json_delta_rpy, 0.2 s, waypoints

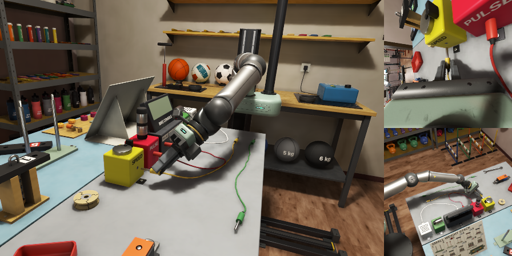R 889 -111 47, 59 -52 -61, -72 1 -70, 12. Base. Camera 1398 118 347, -91 -26 -32, -29 95 5

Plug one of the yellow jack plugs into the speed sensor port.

{"arm": {"position": {"x": -0.2, "y": -9.9, "z": 0.0}, "grip": 0.00}}
